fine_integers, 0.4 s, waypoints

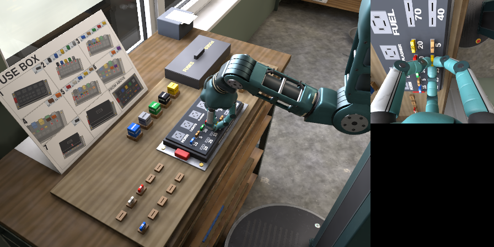R 350 -33 60, 1 1 -100, -77 64 0, 2, tips 0 -9 151, 8 5 151, -8 5 151. Base. Camera 192 638 756, 25 -66 -71, -94 -35 -1
35023,-3310,6008,-13265,28304,124,217,0,-919,15121,814,470,15128,-829,479,15121,0,0,0

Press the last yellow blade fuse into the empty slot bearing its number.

34961,-3370,6119,-13277,28356,191,409,0,-1083,15166,943,537,15158,-965,549,15157,-16,1,-1
